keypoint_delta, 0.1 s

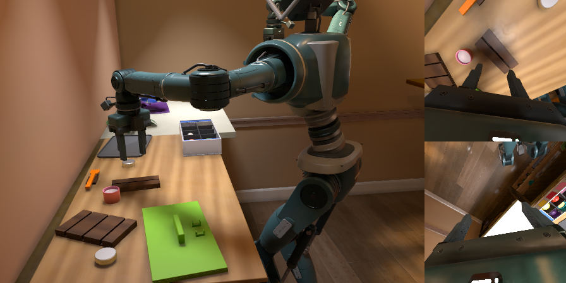R 259 172 1629, 0 100 0, -57 0 -82, 110. L -236 368 1002, 0 100 1, 69 -1 72, 56. Base. Camera 1332, -1 32 95, 100 2 0

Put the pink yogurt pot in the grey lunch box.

R500500500 L471502458500499499499499499 B500500500
